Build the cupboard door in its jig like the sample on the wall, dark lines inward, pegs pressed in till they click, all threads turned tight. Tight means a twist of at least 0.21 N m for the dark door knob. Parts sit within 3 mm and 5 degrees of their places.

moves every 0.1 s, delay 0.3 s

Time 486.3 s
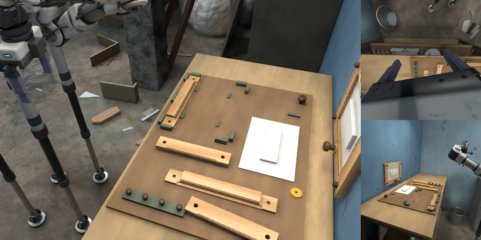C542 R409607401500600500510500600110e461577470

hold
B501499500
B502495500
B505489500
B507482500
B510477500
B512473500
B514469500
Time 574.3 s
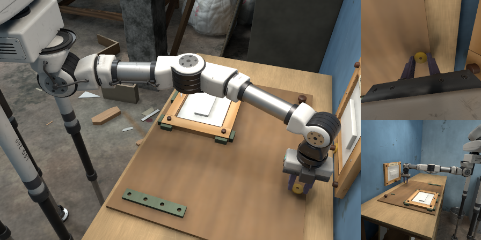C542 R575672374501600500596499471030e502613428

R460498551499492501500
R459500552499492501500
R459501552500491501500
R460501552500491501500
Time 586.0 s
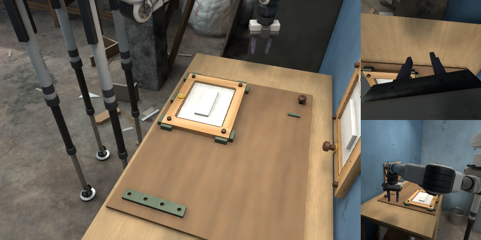C542 R581661522499600501600501493045e526599594

R537501444500508499500
R537501444500508499500
R536502445500508499500
R531505452500507499500
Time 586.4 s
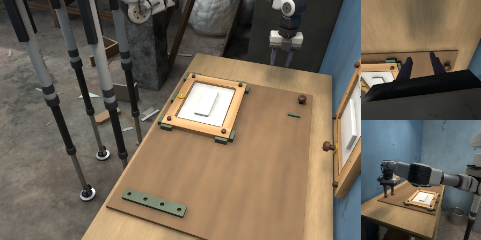C542 R597661494499600501598501480045e538602567

R526510462500506499500
R517514477
R509514490
R504508499
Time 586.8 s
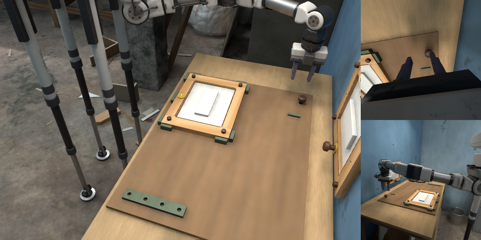C542 R608662476499600500596501471045e542607538

hold
hold
R500500501500501500500
hold
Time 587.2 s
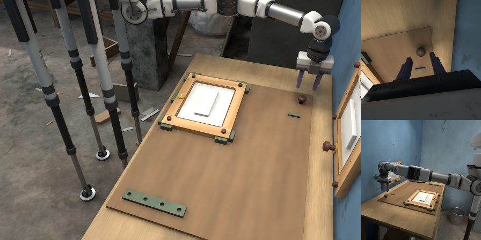C542 R610666473500600500595500470045e541610533

hold
R500508499
R499516497
R498525497499500500500
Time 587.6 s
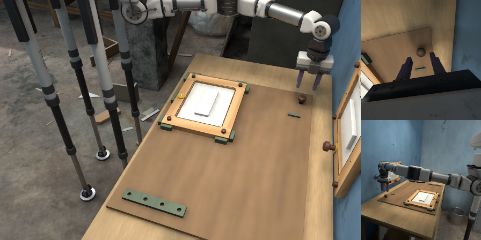C542 R610666474500600500595500469045e541610533

R498528497
R499525499
R500516499500501500471
R500508500
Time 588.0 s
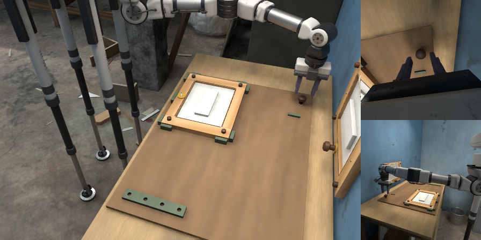C542 R609675473500600500595500470045e542614534

R500503500
hold
hold
R500500500
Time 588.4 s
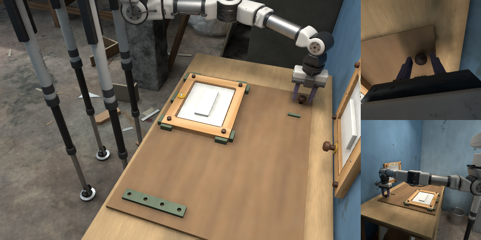C542 R609680472500600500595500469034e542617533

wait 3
R500493500
R499484500
R496470500
R490462501500502500500
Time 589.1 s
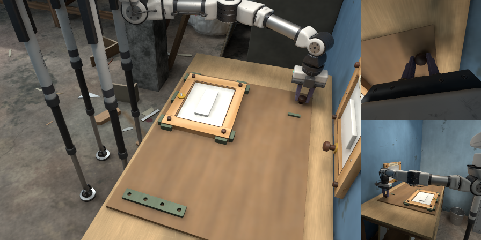C542 R609680472500600500595500469028e542616533

R473467501500505500500
R456480503500508500500
R444491503500510501500e497489546
R438496503500511501500e496494542
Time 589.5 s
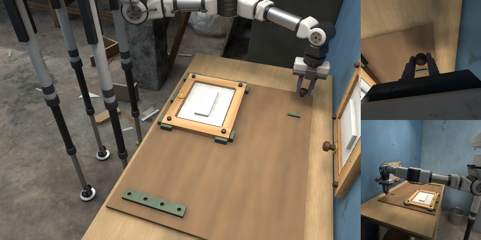C542 R606667472500600500594500467028e542608539

R436500503500511501500
R436500503500512501500
R436500503499512501500
R436499503499512501500
